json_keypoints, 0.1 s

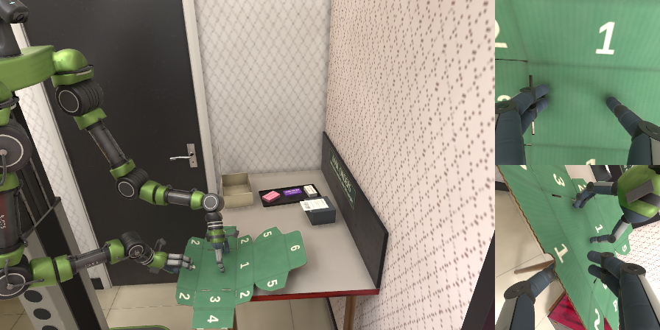R 418 -29 904, 86 14 -50, 51 -34 79, 35, tips 0 -29 146, 12 23 147, -12 23 147. L 554 28 883, 11 2 -99, -5 -100 -3, 85, tips 0 52 145, 12 -50 147, -12 -51 147. Base. Camera 693 -974 1797, -2 89 -45, 100 -2 -6
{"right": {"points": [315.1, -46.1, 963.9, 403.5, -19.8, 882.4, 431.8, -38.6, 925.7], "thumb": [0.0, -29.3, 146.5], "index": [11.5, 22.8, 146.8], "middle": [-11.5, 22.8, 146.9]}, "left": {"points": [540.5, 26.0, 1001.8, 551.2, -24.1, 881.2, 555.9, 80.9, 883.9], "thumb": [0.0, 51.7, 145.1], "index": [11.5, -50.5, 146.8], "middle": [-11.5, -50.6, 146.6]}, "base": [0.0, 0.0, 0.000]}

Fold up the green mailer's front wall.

{"right": {"points": [336.7, -44.7, 990.9, 428.8, -22.3, 914.5, 449.7, -37.4, 946.1], "thumb": [0.0, -22.1, 145.4], "index": [11.5, 23.5, 146.4], "middle": [-11.5, 23.5, 146.4]}, "left": {"points": [539.2, 23.6, 992.5, 549.9, -23.1, 870.4, 554.2, 82.4, 876.2], "thumb": [0.0, 52.3, 145.6], "index": [11.5, -50.8, 146.7], "middle": [-11.5, -50.8, 146.7]}, "base": [0.2, 0.0, 0.000]}
